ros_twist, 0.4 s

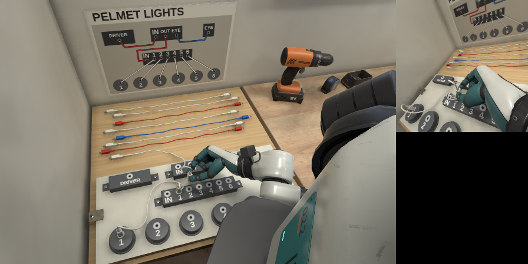R 268 -227 106, 59 57 -57, 69 -72 -1, 2, tips 14 34 124, 16 57 125, 7 45 63, -10 43 56, -22 41 51. Base. Camera 131 105 677, 24 -62 -74, -91 -40 4

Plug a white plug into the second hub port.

twist: {linear: {x: -0.002, y: 0.006, z: -0.025}, angular: {x: -0.23, y: 0.07, z: 0.24}}
gripper: {position: 0.000}
thumb: {thumb_x: 0.000, thumb_y: 0.000, thumb_z: 0.000}
index: {index_x: 0.000, index_y: 0.000, index_z: 0.000}
middle: {middle_x: 0.000, middle_y: -0.003, middle_z: 0.005}
ring: {ring_x: 0.001, ring_y: -0.003, ring_z: 0.005}
little: {little_x: 0.001, little_y: -0.002, little_z: 0.004}
cmd_vel: {linear: {x: 0.000, y: 0.000}, angular: {z: 0.000}}
